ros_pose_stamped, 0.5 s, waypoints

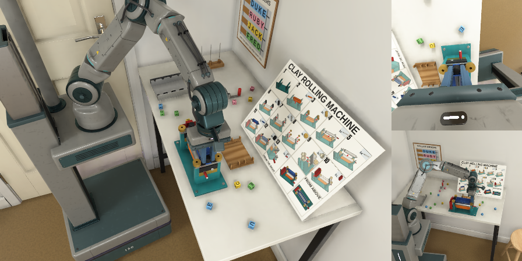R 304 -464 123, 0 0 -100, -99 15 0, 17. Camera 24 -932 796, 32 62 -72, 89 -46 0
pose: {position: {x: 0.3043, y: -0.4636, z: 0.1233}, orientation: {x: -0.652, y: 0.758, z: -0.001, w: 0.001}}
gripper: {position: 0.0170}

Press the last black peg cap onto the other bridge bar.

pose: {position: {x: 0.3043, y: -0.4636, z: 0.1153}, orientation: {x: -0.652, y: 0.758, z: 0.000, w: 0.001}}
gripper: {position: 0.0000}
